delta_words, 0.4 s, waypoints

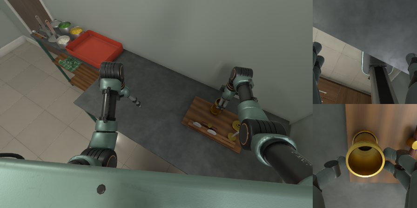R 371 742 441, -1 100 0, -43 0 -90, 56, tips 0 -37 145, 12 36 146, -12 36 147. L -159 644 373, 0 100 0, 100 0 -8, 126, tips 0 75 145, 12 -74 147, -12 -74 147. Base. Camera 862, 0 87 50, 100 0 0

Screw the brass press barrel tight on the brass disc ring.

R right 1 down 1 cw 3 close 19t500519496i500485498m500485498 L right 0 tipaway 0 B500500500
